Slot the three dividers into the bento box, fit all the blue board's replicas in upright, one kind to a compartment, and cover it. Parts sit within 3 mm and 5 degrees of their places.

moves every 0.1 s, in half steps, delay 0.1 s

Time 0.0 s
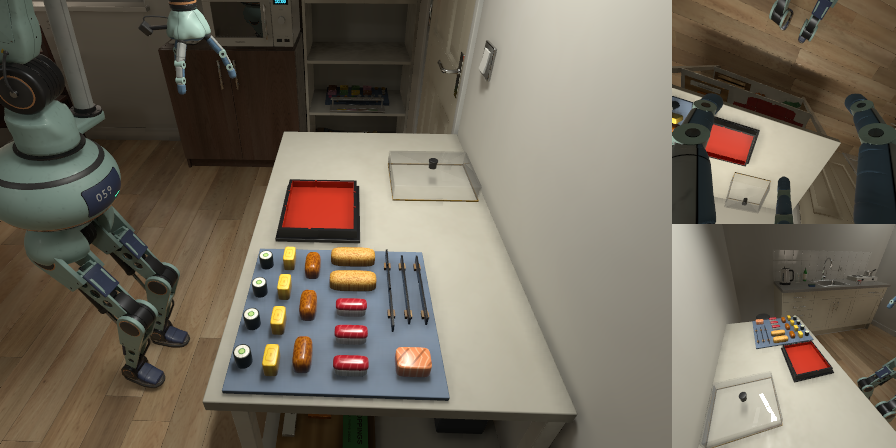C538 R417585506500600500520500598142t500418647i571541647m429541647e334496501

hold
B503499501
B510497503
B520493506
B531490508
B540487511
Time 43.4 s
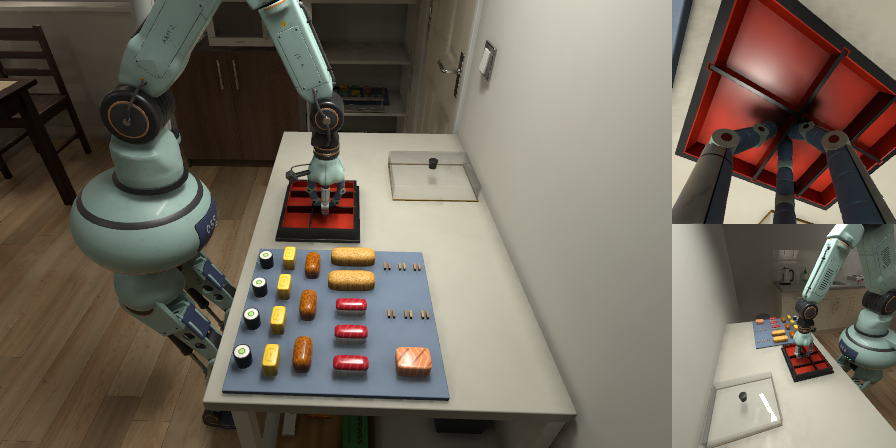C538 R494653463498600500501500600013t500482647i511506646m490507647e453514462

R498482499499500498500
R498472501
R498468501499500498500i499500500
R500468500499500498500i496500499
R500476500499500498500m499500500
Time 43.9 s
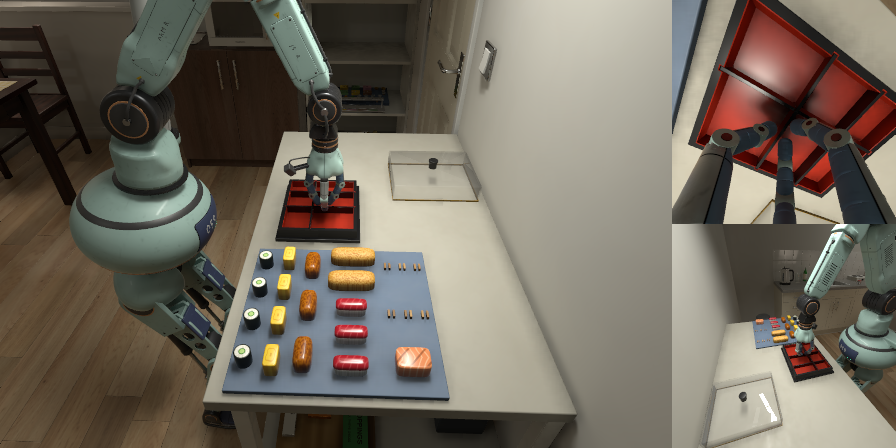C538 R494647462499600500501500600016t500482647i517507648m490507647e448511462

R500486500i497499499
Ri498499499m498500500
Rt500501500
hold
Rt500499500i504503500m495502500
Rt500498500
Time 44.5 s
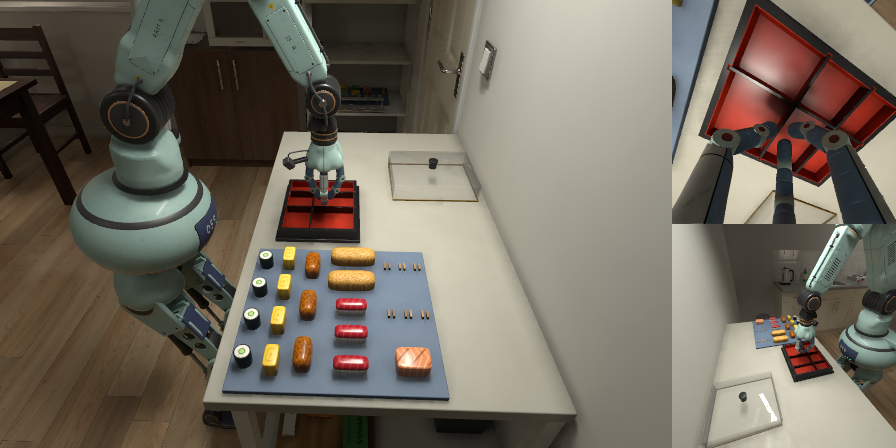C538 R494644462500600500501500600014t500483647i512507647m488507647e445509463

Ri504503500
Ri504502499m496502499
Ri504502499m496502499
Ri505502499m495503499
Ri506503500m494503500
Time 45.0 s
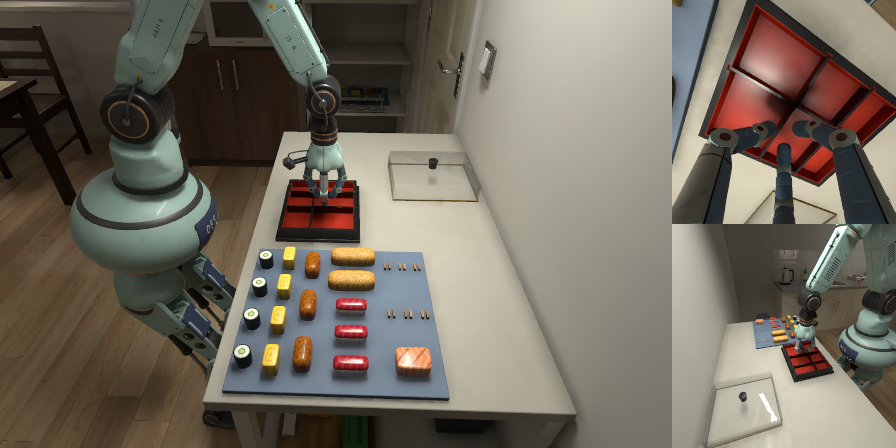C538 R494644462500600500501500600023t500481647i517510646m483510646e446509463

Ri507504501m493504501
Ri507504501m493504501
Ri507504501m493504501
Ri507504501m493504501
Ri507504500m493504500
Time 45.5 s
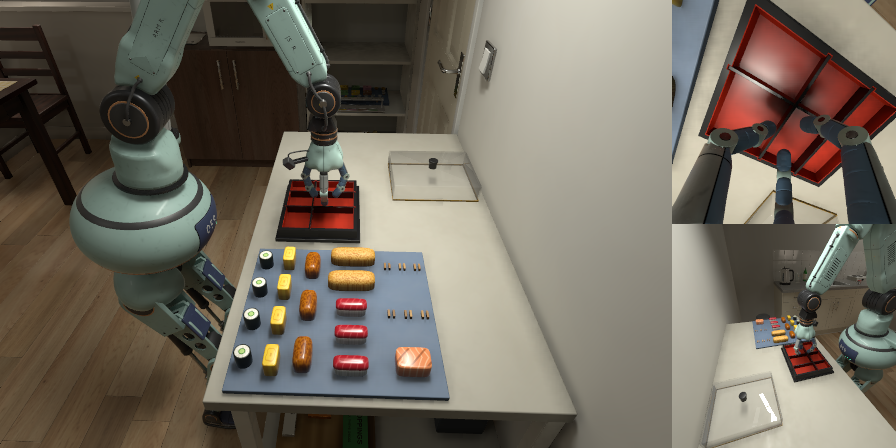C538 R494644462500600500501500600037t500481647i526515647m474515646e446509463

Ri507504500m493504500
Ri507504500m493504500
R499492496500502500500i507504500m493504500
R499486490500506500500
R496490476500514500500
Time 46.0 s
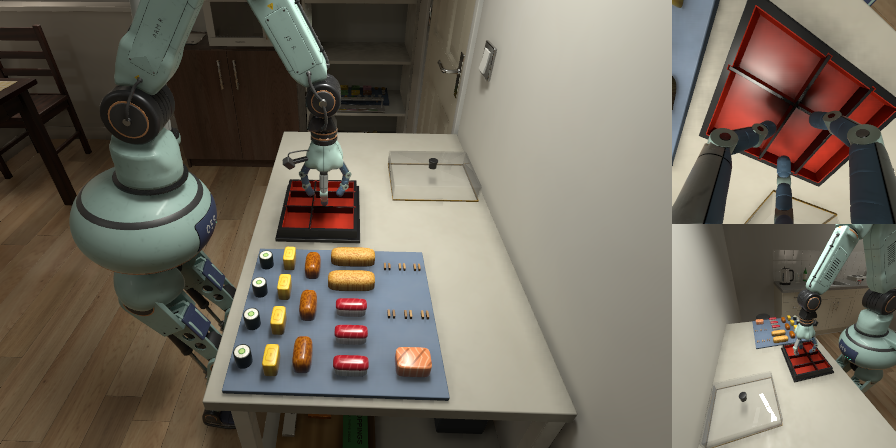C538 R494643462500600500502500600053t500481647i536521647m464521647e445508462

R493498460500524500500i501501500
R492500446500538500500
R492500440500550500500
R490500439500556500500
R491500442500558500500
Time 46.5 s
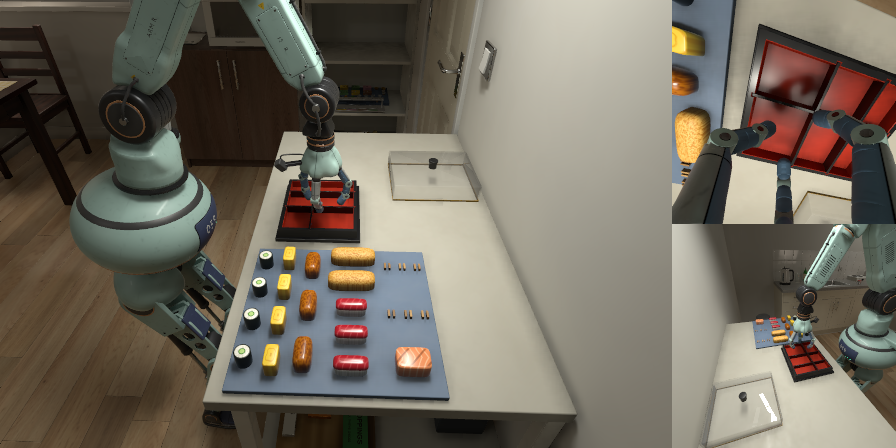C538 R492642451500600500530500595057t500481647i539522647m461522647e443508458

R492500446498558501500
R492500448498558501500
R492500448498558501500
R492500448500558500500
R492500446500558500500
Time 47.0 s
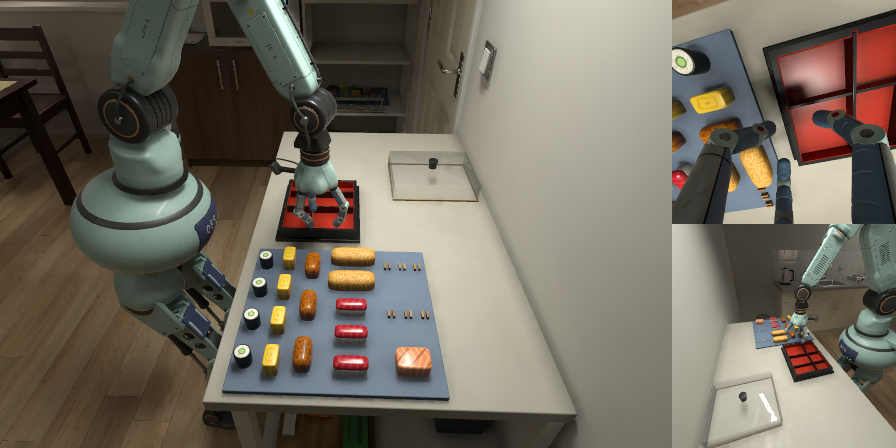C538 R490642436500600500576500565057t500481647i539522647m461522647e442508452

R492500446498558501500
R491500442498558501500
R490500441500554500500
R490500441500548500500
R492502448498538501500
